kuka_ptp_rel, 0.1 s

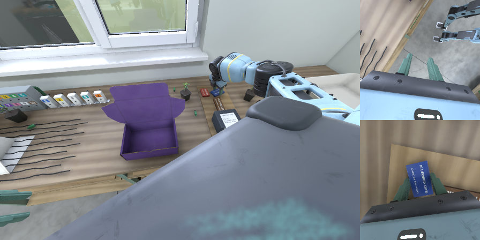R joints 94 48 -95 43 77 -71 93, 562 -602 28, -2 -31 -95, -100 4 1, 51. L joints 139 75 -120 131 103 -72 -39, 355 288 204, 0 -25 -97, -100 0 0, 40. Torso joints 459. Base. Head -32 53. Camera 144 -39 567, 51 -32 -80, -53 -85 0

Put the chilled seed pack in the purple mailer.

R: PTP_REL {A1 0.44, A2 0.70, A3 -0.01, A4 1.38, A5 -0.28, A6 -0.55, A7 0.57}
R: GRIP(48.5)
